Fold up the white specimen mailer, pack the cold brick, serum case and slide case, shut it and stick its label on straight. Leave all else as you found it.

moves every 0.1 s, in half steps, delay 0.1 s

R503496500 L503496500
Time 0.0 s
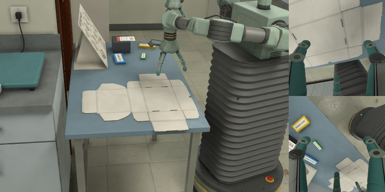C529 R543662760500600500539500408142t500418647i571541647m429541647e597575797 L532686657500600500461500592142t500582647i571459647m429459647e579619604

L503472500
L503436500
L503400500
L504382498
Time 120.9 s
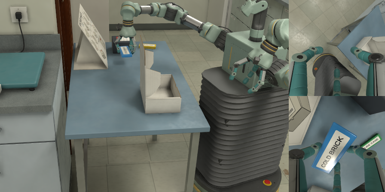C529 R484698741500600500598500520066t500449646i529519646m469519645e544649778 L597658564456590499410456504081t500549647i542476647m458476647e674648542

R602458407500504500500
R604458408
R604460408e499472482
R604460408500502497500
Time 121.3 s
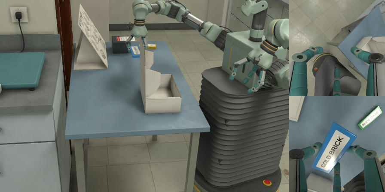C529 R500692726499600500598501518066t500449646i529519646m469519645e545645778 L597658564456590499410456504081t500549647i542476647m458476647e674648542

R602460407
R601460409498504499500
R602460410
R602460410
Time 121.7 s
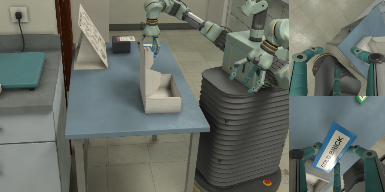C529 R516686710499600500599501517066t500449646i529519646m469519645e544640772 L597658564456590499410456504081t500549647i542476647m458476647e674648542

R602460410498502499500
R602460410
R602460410500502497500
R602460410
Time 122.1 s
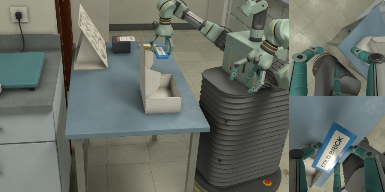C529 R530680697499600500599501516066t500449646i529519646m469519645e541637764 L597658564456590499410456504081t500549647i542476647m458476647e674648542

R598462406500502500500
R591464401500502500500
R577472390498504499500
R557482380
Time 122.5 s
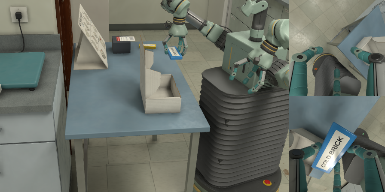C529 R547674679499600501599501515066t500449646i529519646m469519645e539629744 L597658564456590499410456504081t500549647i542476647m458476647e674648542

R529502374
R502520373498502499500
R476540378
R458554384499504502500
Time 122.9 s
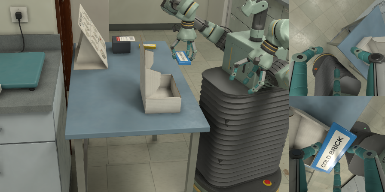C529 R552674658500600500599499513066t500449646i529519646m469519645e537629723 L598658564456590499410456504081t500549647i542476647m458476647e674648542

R446564393
R446564403
R460546431
hold
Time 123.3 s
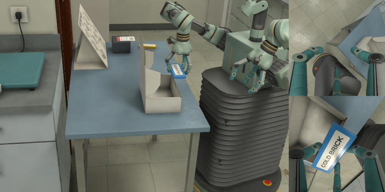C529 R543685640500600501599499512066t500449646i529519646m469519645e537634708 L597658564456590499410456504081t500549647i542476647m458476647e674648542

hold
R499498502
hold
hold
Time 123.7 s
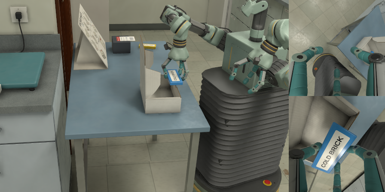C529 R542687637500600500599500512066t500449646i529519646m469519645e536635707 L598658564456590499410456504081t500549647i542476647m458476647e674648542

hold
hold
R501496506
hold
hold
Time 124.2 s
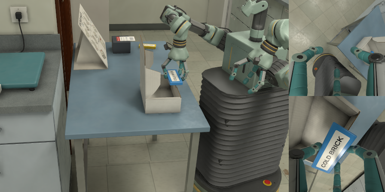C529 R541687637500600500599500512066t500449646i529519646m469519645e536635707 L598658564456590499410456504081t500549647i542476647m458476647e674648542

hold
hold
R460506497500502500500
R423520491
R409552490
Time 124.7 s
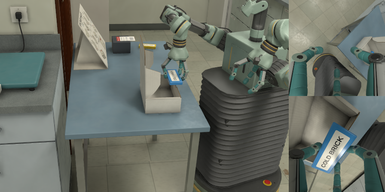C529 R539687637500600500599500511066t500449646i529519646m469519645e536636707 L598658564456590499410456504081t500549647i542476647m458476647e674648542

R426580491
R457608497
R482616501
R496598502
